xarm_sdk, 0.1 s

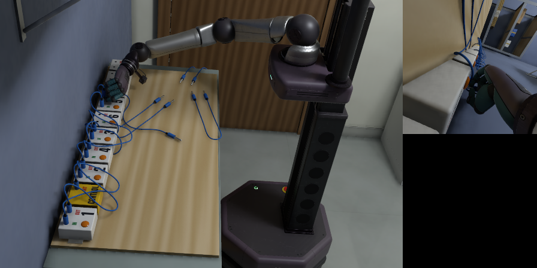R 761 96 72, 83 38 -40, -42 91 0, 0, tips 13 40 104, 19 57 107, 6 45 63, -10 43 56, -22 41 51. Base. Camera 455 1613 1111, -4 -79 -61, -100 -1 7
arm.set_servo_cartesian([761.5, 96.5, 71.6, -179.7, 66.6, -155.0])
arm.set_gripper_position(0)
arm.move_thumb(13.2, 40.4, 103.6)
arm.move_index(18.6, 56.9, 106.5)
arm.move_middle(6.3, 44.9, 62.8)
arm.move_ring(-9.9, 43.3, 55.9)
arm.move_little(-22.3, 41.4, 50.9)
base.move(0.0, 0.0, 0.0)

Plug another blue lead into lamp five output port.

arm.set_servo_cartesian([761.1, 95.7, 62.7, -179.4, 66.7, -154.7])
arm.move_thumb(21.2, 62.2, 88.3)
arm.move_index(24.0, 36.2, 90.1)
arm.move_ring(-10.0, 43.4, 55.7)
arm.move_little(-21.3, 41.0, 51.4)
base.move(0.1, 0.0, 0.0)
